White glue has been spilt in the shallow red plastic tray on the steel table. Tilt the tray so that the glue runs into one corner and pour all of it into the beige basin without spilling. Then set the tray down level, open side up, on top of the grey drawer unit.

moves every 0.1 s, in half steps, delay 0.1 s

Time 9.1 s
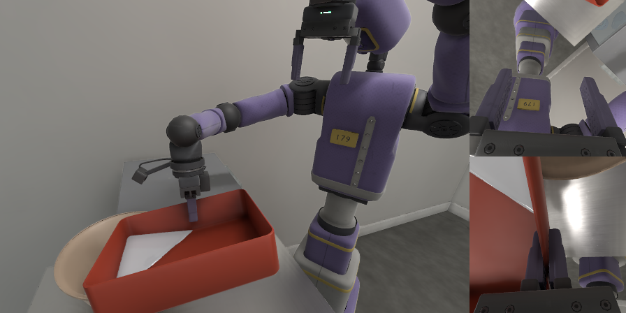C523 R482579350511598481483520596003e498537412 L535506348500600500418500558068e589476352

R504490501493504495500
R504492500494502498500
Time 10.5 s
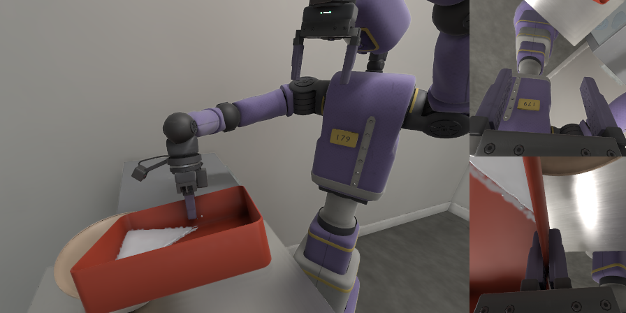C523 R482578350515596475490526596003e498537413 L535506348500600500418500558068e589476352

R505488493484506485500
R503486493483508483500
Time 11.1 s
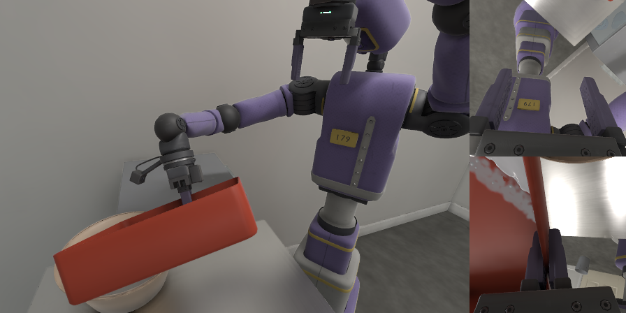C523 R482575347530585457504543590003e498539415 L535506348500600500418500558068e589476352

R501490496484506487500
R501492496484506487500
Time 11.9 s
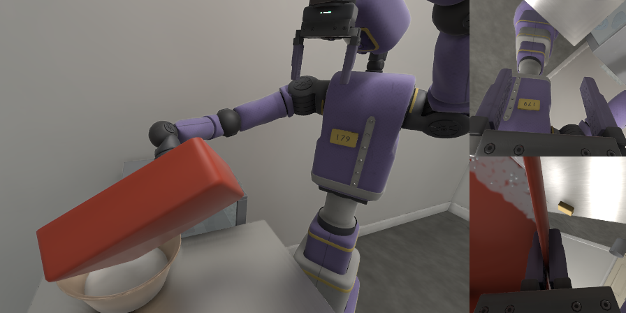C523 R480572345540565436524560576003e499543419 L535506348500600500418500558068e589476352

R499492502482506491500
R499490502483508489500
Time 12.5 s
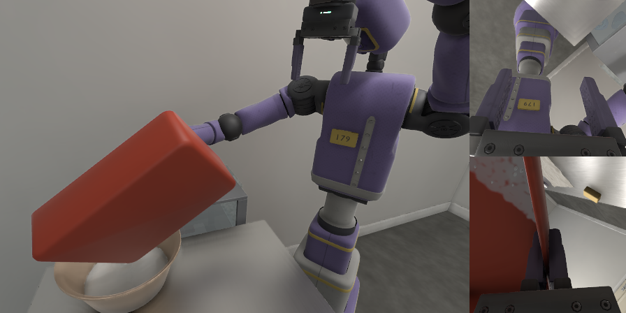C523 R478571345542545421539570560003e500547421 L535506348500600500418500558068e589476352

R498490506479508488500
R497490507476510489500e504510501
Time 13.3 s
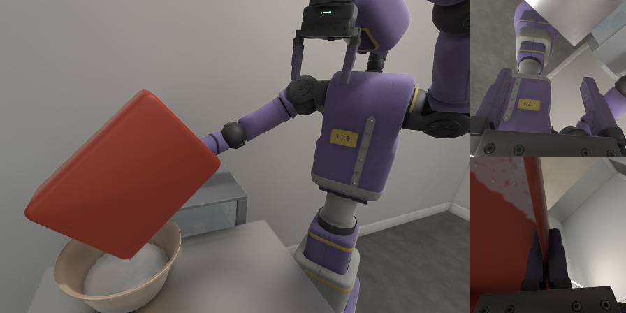C523 R474567348535503407561575525003e504554423 L535506348500600500418500558068e589476352

R500490511479508492500
R503492508485506494500
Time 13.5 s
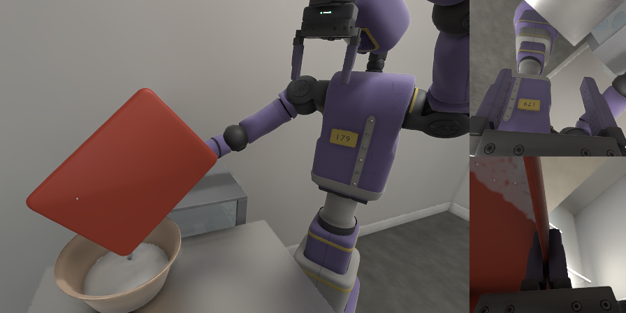C523 R473566349532492406565575516003e506556422 L535506348500600500418500558068e589476352

R505494504491502496500
R506496502
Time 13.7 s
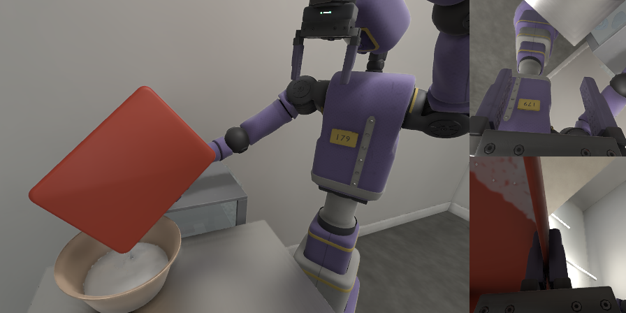C523 R473565350529486405567574510003e507558423 L535506348500600500418500558068e589476352

hold
hold
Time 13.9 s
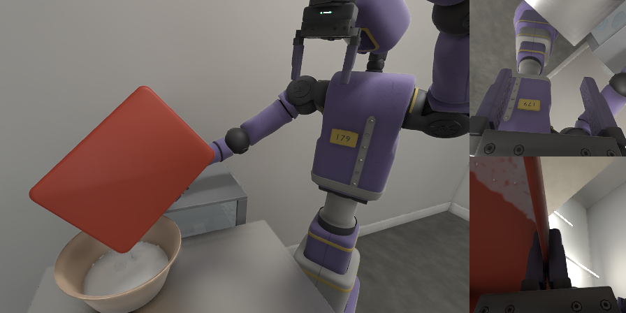C523 R473565350529484406568573508003e507558422 L535506348500600500418500558068e589476352

hold
hold
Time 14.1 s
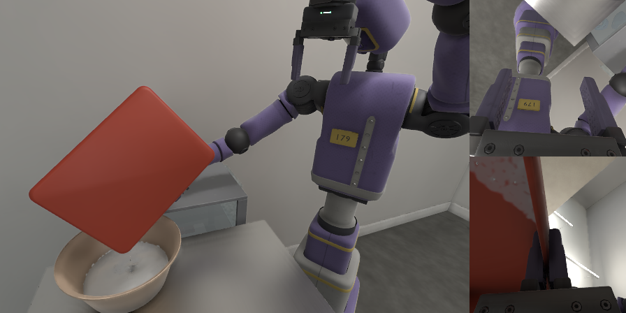C523 R473565350529484406568573509003e507558422 L535506348500600500418500558068e589476352

hold
hold
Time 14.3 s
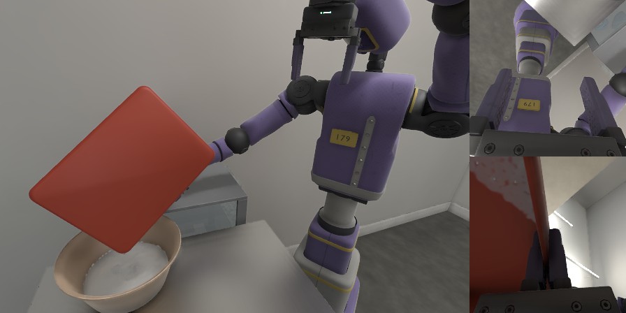C523 R473565350529484406568573509003e507558422 L535506348500600500418500558068e589476352

hold
hold
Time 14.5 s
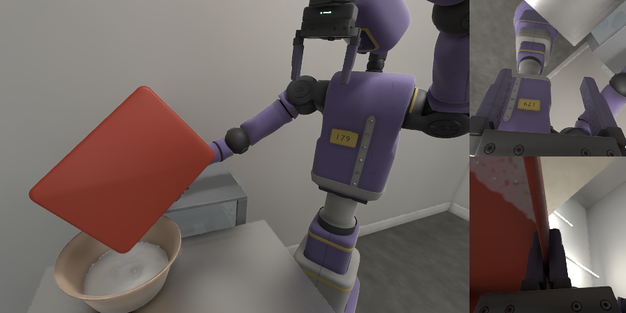C523 R473565350529484406568573509003e507558422 L535506348500600500418500558068e589476352

R508494501
hold
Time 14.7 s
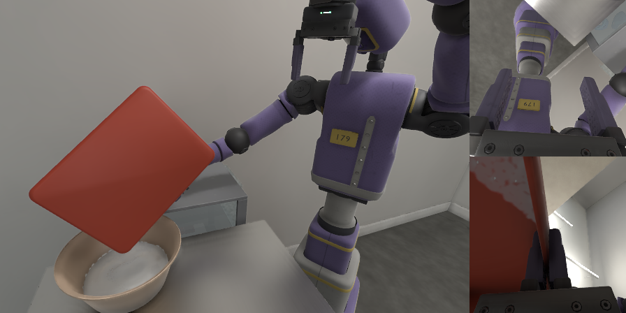C523 R473565350529484406568573509003e507558422 L535506348500600500418500558068e589476352

R507494503
hold
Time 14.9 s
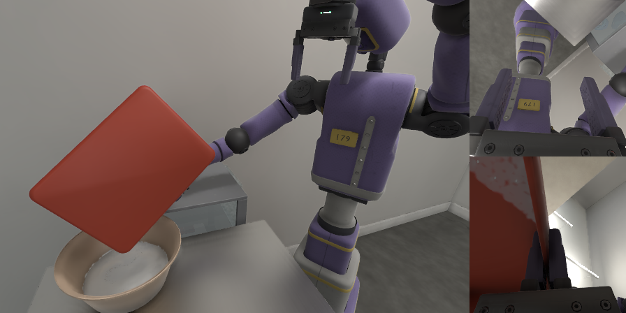C523 R473565350529484406568573509003e507558422 L535506348500600500418500558068e589476352

hold
hold
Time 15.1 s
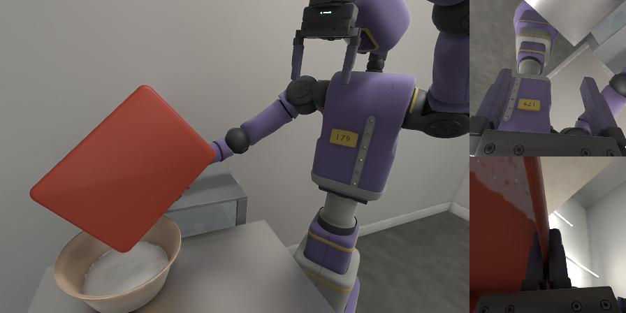C523 R473565350529484406568573509003e507558422 L535506348500600500418500558068e589476352

hold
hold
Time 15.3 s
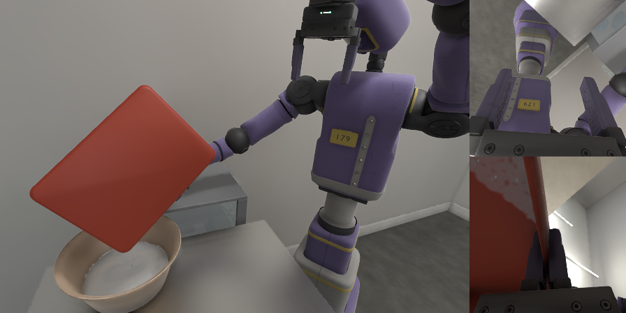C523 R473565350529484406568573509003e507558422 L535506348500600500418500558068e589476352

hold
hold
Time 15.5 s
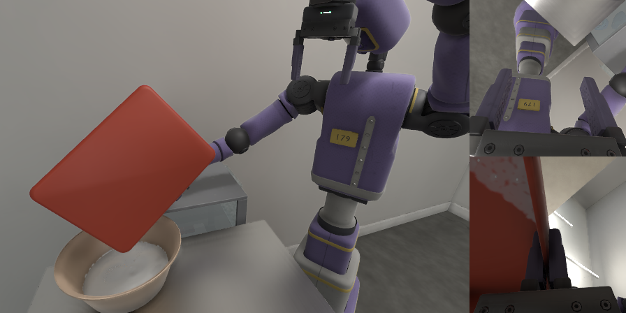C523 R473565350529484406568573509003e507558422 L535506348500600500418500558068e589476352

hold
hold
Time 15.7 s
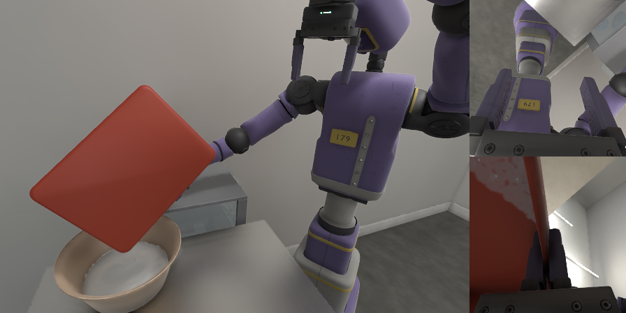C523 R473565350529484406568573509003e507558422 L535506348500600500418500558068e589476352

hold
hold
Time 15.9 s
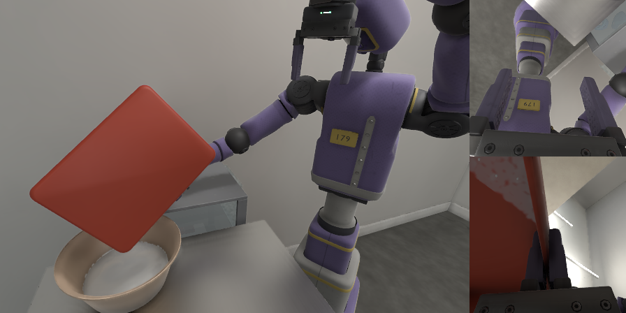C523 R473565350529484406568573509003e507558422 L535506348500600500418500558068e589476352

hold
hold
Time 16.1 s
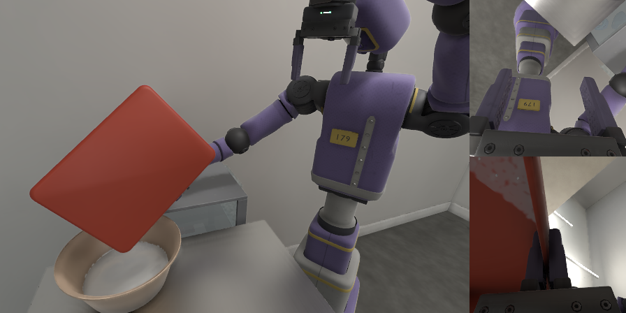C523 R473565350529484406568573509003e507558422 L535506348500600500418500558068e589476352

hold
hold
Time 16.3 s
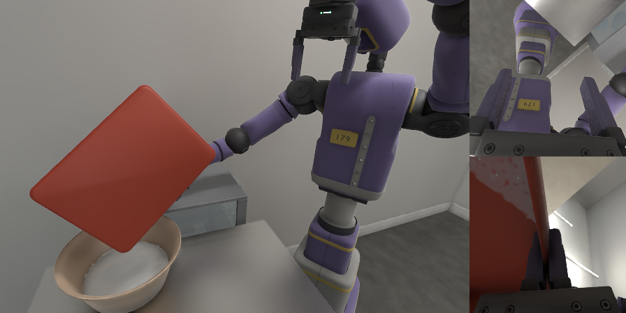C523 R473565350529484406568573509003e507558422 L535506348500600500418500558068e589476352

hold
hold
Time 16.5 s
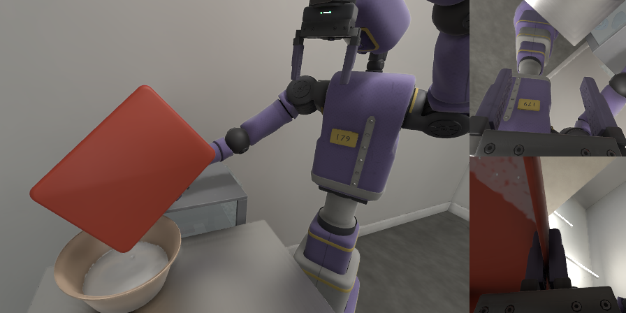C523 R473565350529484406568573509003e507558422 L535506348500600500418500558068e589476352

hold
hold
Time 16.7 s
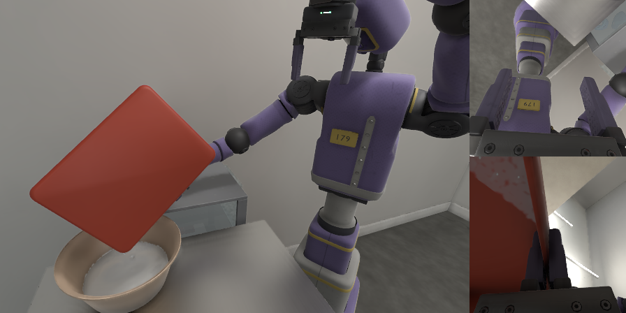C523 R473565350529484406568573509003e507558422 L535506348500600500418500558068e589476352

hold
R507496498503500503500
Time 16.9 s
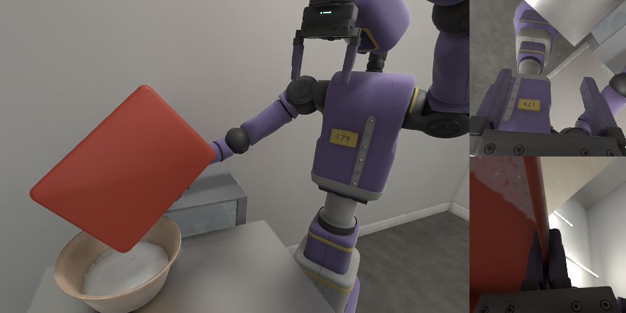C523 R473565350529484406568573509003e507558422 L535506348500600500418500558068e589476352

R508498495507500505500
R512500492514498508500
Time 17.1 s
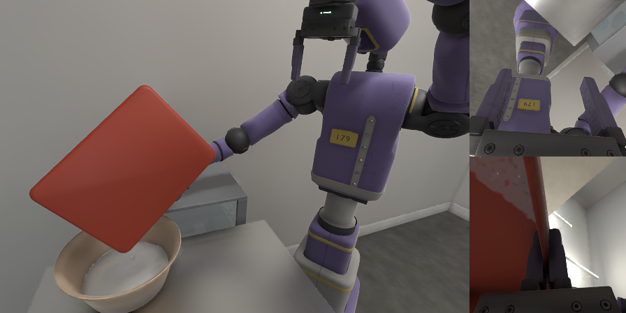C523 R473565350529485406567573510003e507558423 L535506348500600500418500558068e589476352

R513500488524496511500e494492500
R514498486527496513500e489486500
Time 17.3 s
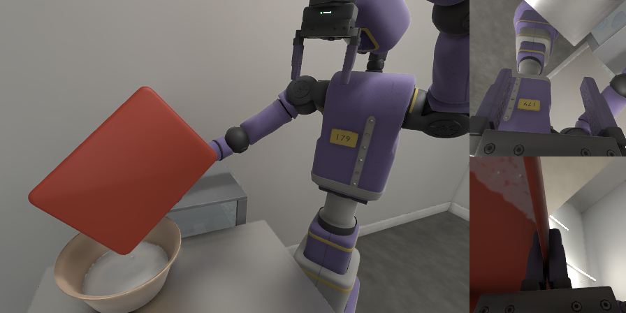C523 R474565349530491405566574514003e506557424 L535506348500600500418500558068e589476352

R515498484530496516500
R514494486531494519500
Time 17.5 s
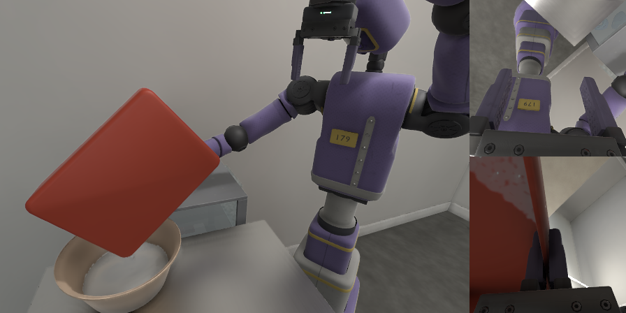C523 R475566347532504405562575524003e506556424 L535506348500600500418500558068e589476352

R515488489530494518500
R513486499530494518500
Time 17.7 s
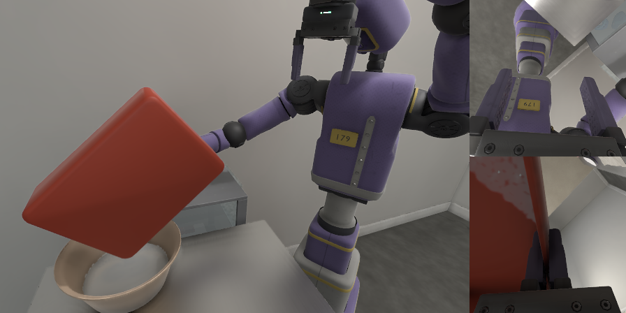C523 R476566345534518408556575535003e504553425 L535506348500600500418500558068e589476352

R511488511530492518500
R507492526530492518500
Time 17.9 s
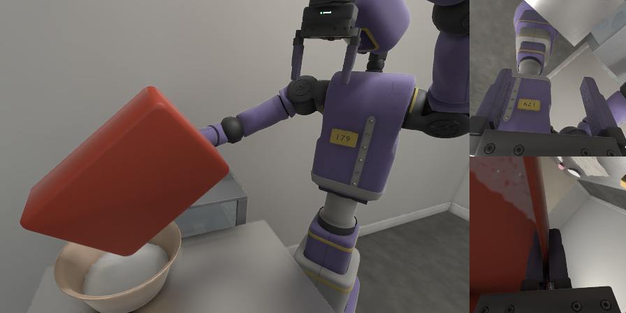C523 R477565344534532412551573546003e502549426 L535506348500600500418500558068e589476352

R504496540530492518500
R502498556530492518500
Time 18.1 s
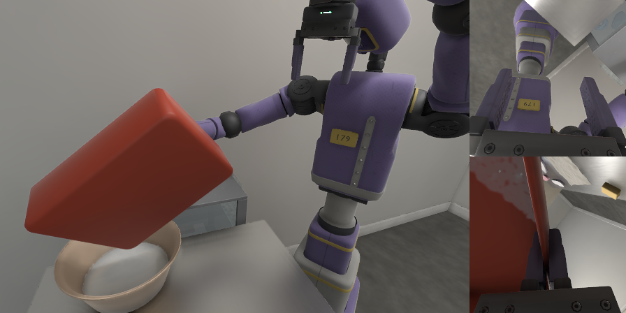C523 R477564347535545417544570556003e500545428 L535506348500600500418500558068e589476352

R497502569529490520500
R493506585529490520500
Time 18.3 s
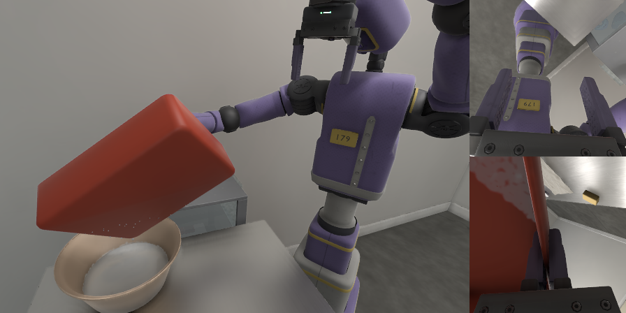C523 R477564353533557425538565566003e499542431 L535506348500600500418500558068e589476352

R489508596529490520500
R486510604529490520500
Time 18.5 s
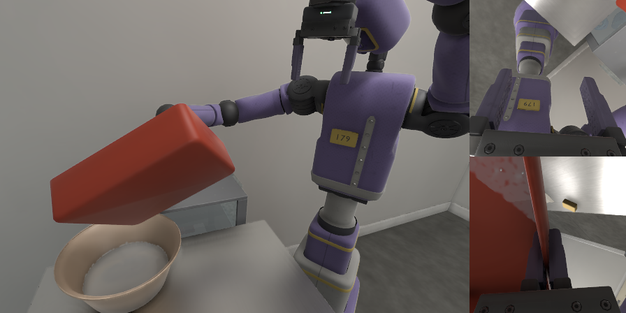C523 R476565362531567433530560574003e498538436 L535506348500600500418500558068e589476352

R484510608527492519500
R483512609525492518500
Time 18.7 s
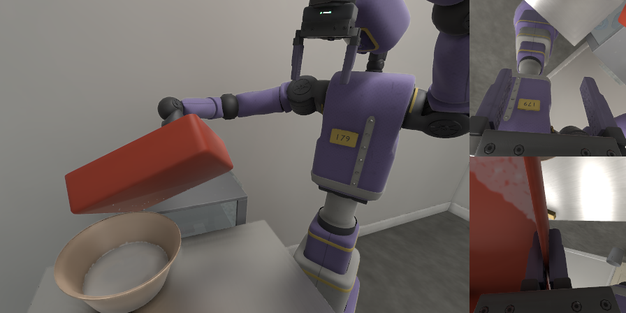C523 R474567373528577443523553582003e499534442 L535506348500600500418500558068e589476352

R481512611523490518500
R479512610521492517500
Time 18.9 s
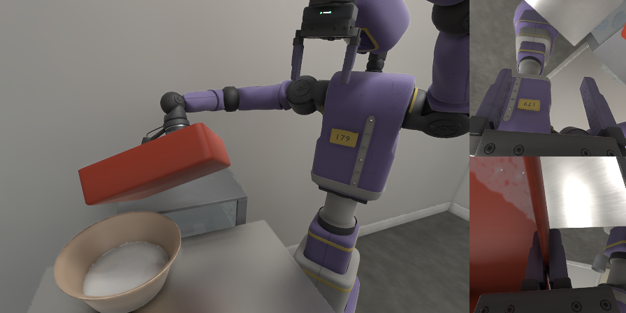C523 R471568385524584451517546587003e501528448 L535506348500600500418500558068e589476352

R479512610521492519500
R477514609521492519500
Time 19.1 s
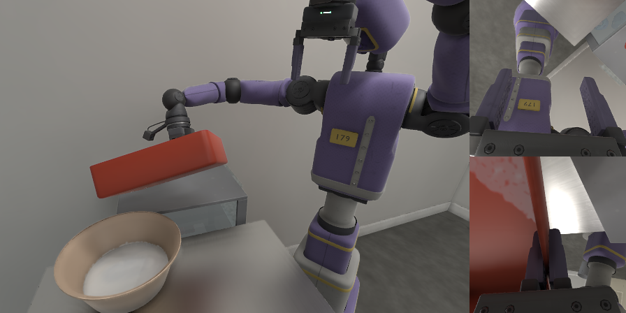C523 R469570397520589460511539591003e502521453 L535506348500600500418500558068e589476352

R477514609519492518500
R476514607519492518500
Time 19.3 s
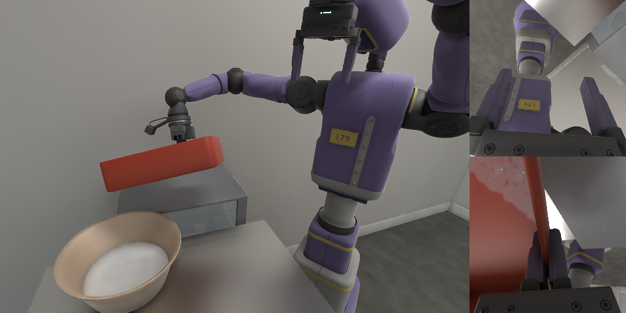C523 R466572409515593468506532595003e505514455 L535506348500600500418500558068e589476352

R475514608521492519500
R473516608521492519500
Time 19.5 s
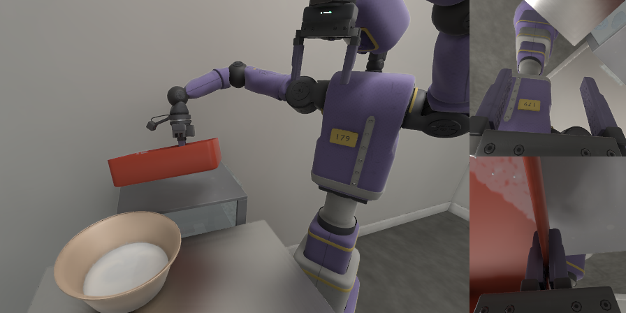C523 R463574421510596475501525597003e507510457 L535506348500600500418500558068e589476352

R474518606518492520500
R474522606519492522500
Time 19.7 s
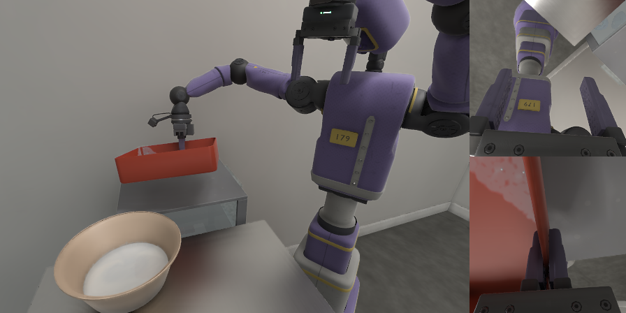C523 R459576433504598483496517598003e508508458 L535506348500600500418500558068e589476352

R474530599520492521500
R480548580515492517500
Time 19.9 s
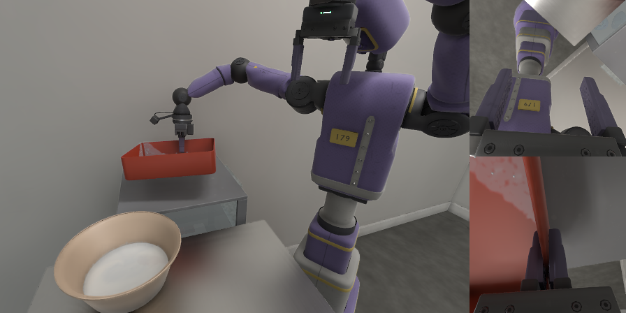C523 R456579445496599490492510599003e509507459 L535506348500600500418500558068e589476351

R487562555510494513500
R494558528
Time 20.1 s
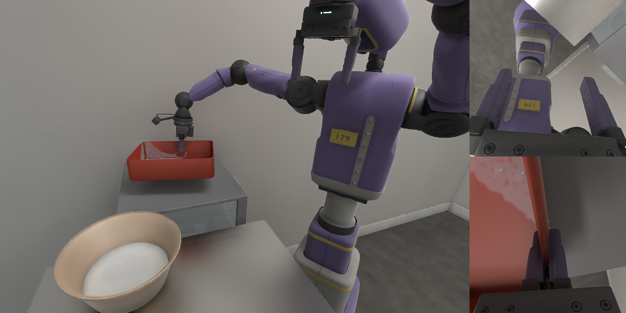C523 R454584454490599496489503599003e508510459 L535506348500600500418500558068e589476351

R502546507
R504528500
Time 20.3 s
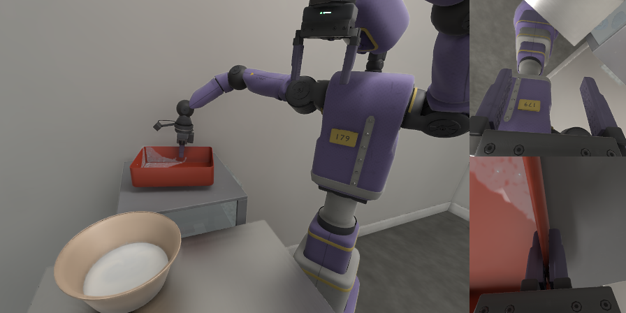C523 R452591457488599499488500599003e507514459 L535506348500600500418500558068e589476351

R504514500
hold
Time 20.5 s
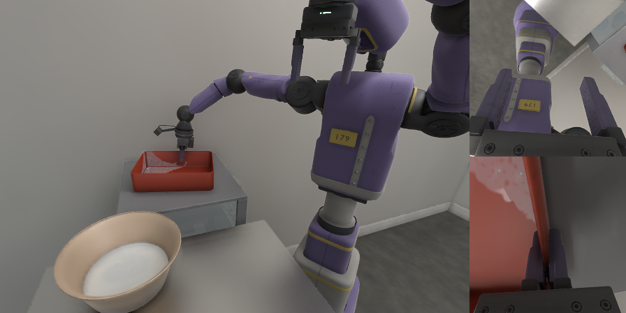C523 R452595458488599498488500599003e506516458 L535506348500600500418500558068e589476351

hold
hold
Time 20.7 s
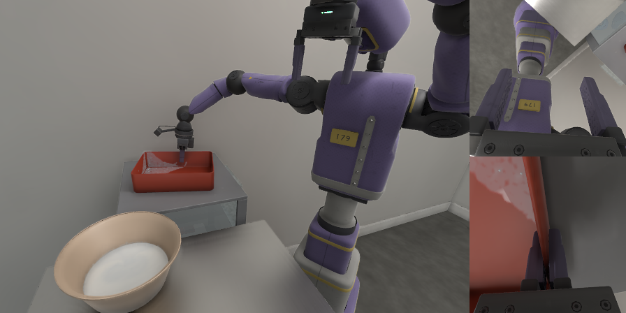C523 R453595458489599499488500599003e506517458 L535506348500600500418500558068e589476351

hold
hold
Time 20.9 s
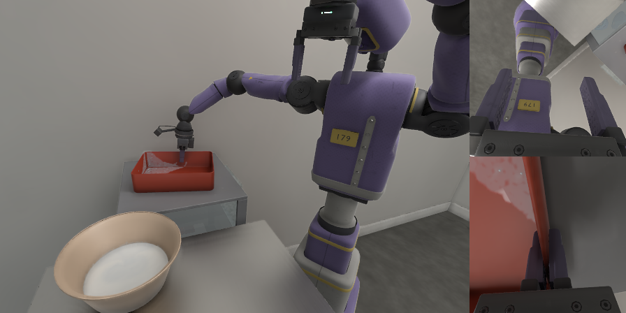C523 R453595458489599499488500599003e506517458 L535506348500600500418500558068e589477352

R503502499499500502540
R503498499499500502540
